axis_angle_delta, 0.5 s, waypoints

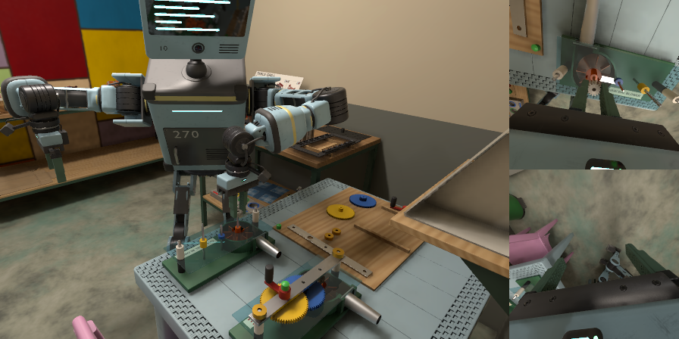R 393 -389 931, 1 0 -100, -81 -58 -1, 110. L 493 128 843, 0 0 -100, 61 -79 0, 21. Base. Camera 1263 96 1308, -91 9 -40, 9 100 2

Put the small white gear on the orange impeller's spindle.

right position: 0.0 0.0 0.0
left position: -0.1 0.0 -0.8; gripper: 1.2
base: 0.0 0.0 0.0
